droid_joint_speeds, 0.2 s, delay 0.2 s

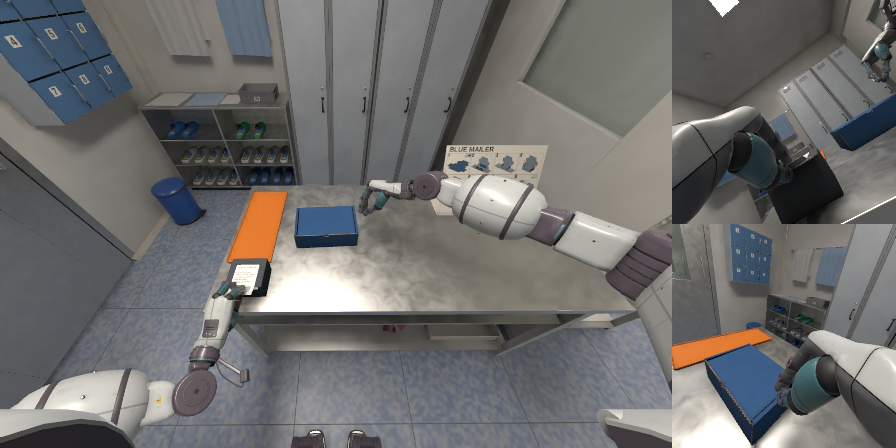R joints 70 50 -78 93 91 -30 6, 719 -107 955, -8 45 -89, 85 50 18, 0, tips 20 50 153, 30 64 155, 6 63 154. L joints 18 70 -76 125 -76 -76 122, 430 297 887, 82 2 -57, -57 0 -82, 0, tips 21 -47 154, 29 -67 155, 6 -67 155. Torso joints 555. Base. Head 0 48. Camera 125 0 1534, 67 0 -74, 0 -100 0

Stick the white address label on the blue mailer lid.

[0.00, 0.00, 0.00, 0.00, 0.00, 0.00, 0.00, 1.00, 0.000, 0.000, 0.000, 0.000, 0.000, 0.000, 0.000, 0.000, 0.000, 0.00, 0.00, 0.00, 0.00, 0.00, 0.00, 0.00, 1.00, 0.010, -0.051, -0.032, -0.005, 0.037, -0.021, 0.000, 0.020, -0.007, 0.000, 0.000, 0.000, 0.00, 0.00, 0.00]
